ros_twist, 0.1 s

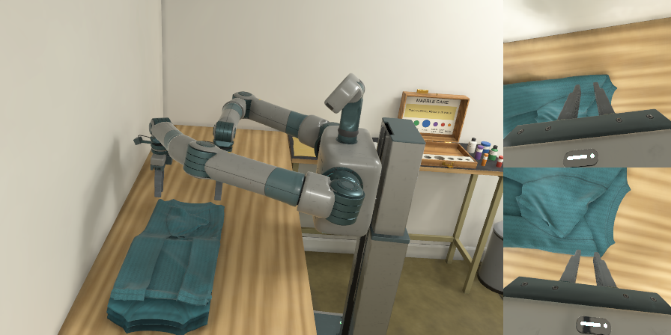R 483 -131 89, 5 1 -100, 10 -100 0, 32. L 707 -110 89, 5 1 -100, 10 -100 0, 32. Base. Camera 264 1439 977, 6 -90 -44, -99 -9 6

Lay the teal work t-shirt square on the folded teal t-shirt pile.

right_twist: {linear: {x: -0.002, y: 0.000, z: -0.003}, angular: {x: 0.00, y: 0.00, z: 0.00}}
right_gripper: {position: 0.032}
left_twist: {linear: {x: 0.000, y: 0.000, z: 0.000}, angular: {x: 0.00, y: 0.00, z: 0.00}}
left_gripper: {position: 0.032}
cmd_vel: {linear: {x: 0.000, y: 0.000}, angular: {z: 0.00}}
